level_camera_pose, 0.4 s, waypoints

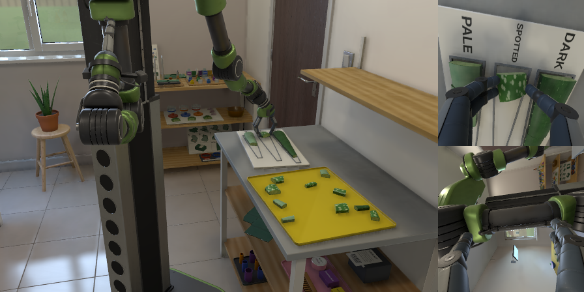R -250 158 915, -10 -15 98, -6 99 14, 126, tips 0 -75 146, 12 74 147, -12 74 147. L 234 694 1805, -1 100 0, 98 1 19, 41, tips 0 32 146, 12 -26 145, -12 -28 147. Base. Camera 1530, 0 39 92, 100 0 0
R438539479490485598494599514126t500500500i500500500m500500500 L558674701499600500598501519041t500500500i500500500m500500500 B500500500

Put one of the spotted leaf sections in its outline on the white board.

R438539479489486598495599514126 L558673701500600499598500518049t500503499i500495501m500494500
